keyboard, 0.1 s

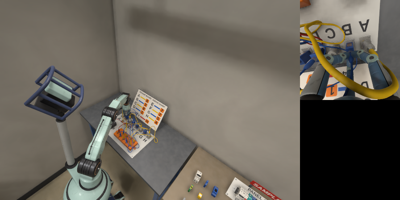R -181 1114 1078, 0 100 1, -12 -1 99, 6, tips 0 -9 145, 12 5 146, -10 6 146. Base. Camera 1191, 5 64 77, 100 -7 0

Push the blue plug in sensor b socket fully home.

> a1 f2 z34
